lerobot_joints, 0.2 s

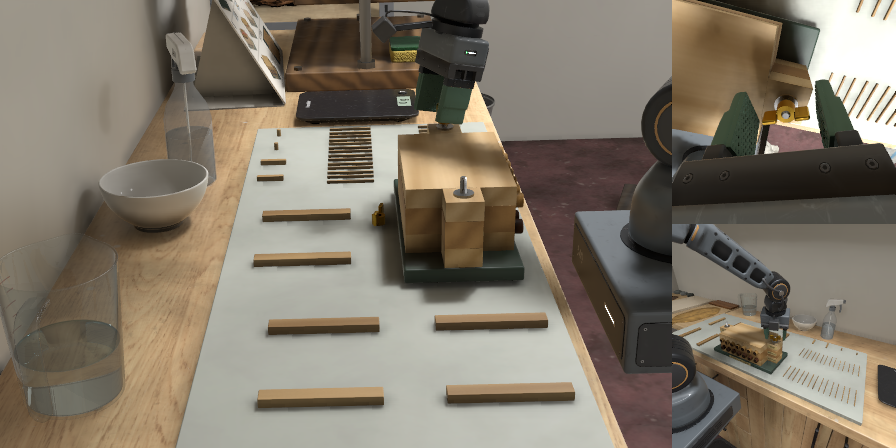R joints 29 -7 129 14 50 -60, 365 -131 147, 21 9 -97, 39 -92 0, 54. Torso joints 512. Base. Camera 479 1206 557, 2 -92 -40, -100 -1 -3
{"j1.pos": 29.2, "j2.pos": -6.5, "j3.pos": 129.2, "j4.pos": 13.9, "j5.pos": 49.9, "j6.pos": -60.3, "grip.pos": 57, "t1.pos": 512.3, "forward.pos": 0.0, "left.pos": 0.0, "turn_left.pos": 0.0}

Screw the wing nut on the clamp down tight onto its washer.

{"j1.pos": 23.8, "j2.pos": -2.0, "j3.pos": 123.0, "j4.pos": 3.7, "j5.pos": 56.2, "j6.pos": -48.6, "grip.pos": 57, "t1.pos": 512.3, "forward.pos": 0.1, "left.pos": 0.1, "turn_left.pos": 0.0}
